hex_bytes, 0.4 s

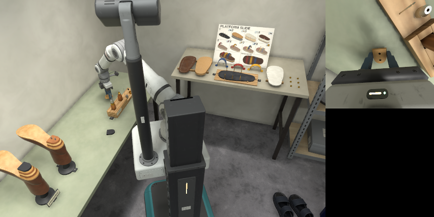R -435 1002 1320, 0 100 1, 57 1 -82, 40. Base. Camera 1037, -4 66 75, 100 5 0

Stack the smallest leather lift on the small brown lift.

543A5A5268047F945ABDC800800800
